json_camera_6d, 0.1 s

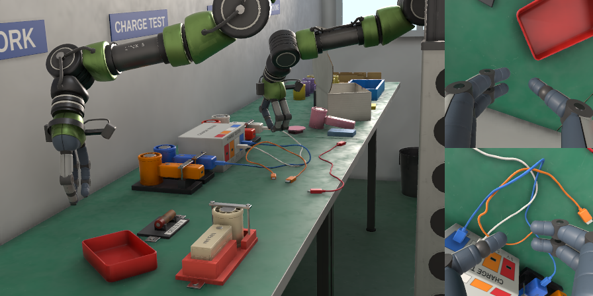R 140 -49 1647, 5 96 26, 37 23 -90, 27, tips 0 -23 130, 12 22 131, -12 22 131. L -275 84 1141, 6 97 25, -1 25 -97, 24, tips 0 21 146, 12 -20 146, -12 -21 147. Base. Camera 1263, -5 -97 -24
{"right": {"position": [0.140, -0.049, 1.647], "rotation": [0.928, -0.141, 0.345, 0.370, 0.226, -0.901], "gripper": 0.027, "thumb": [0.000, -0.023, 0.130], "index": [0.012, 0.022, 0.131], "middle": [-0.012, 0.022, 0.131]}, "left": {"position": [-0.275, 0.084, 1.141], "rotation": [0.998, -0.053, -0.021, -0.007, 0.246, -0.969], "gripper": 0.024, "thumb": [0.000, 0.021, 0.146], "index": [0.012, -0.020, 0.146], "middle": [-0.012, -0.021, 0.147]}, "base": [0.000, 0.000, 0.000]}

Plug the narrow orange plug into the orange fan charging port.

{"right": {"position": [0.137, -0.040, 1.624], "rotation": [0.827, -0.175, 0.535, 0.561, 0.193, -0.805], "gripper": 0.027, "thumb": [0.000, -0.022, 0.130], "index": [0.012, 0.021, 0.131], "middle": [-0.012, 0.021, 0.131]}, "left": {"position": [-0.275, 0.084, 1.141], "rotation": [0.998, -0.053, -0.021, -0.007, 0.247, -0.969], "gripper": 0.025, "thumb": [0.000, 0.021, 0.146], "index": [0.012, -0.019, 0.147], "middle": [-0.012, -0.020, 0.147]}, "base": [0.000, 0.000, 0.000]}
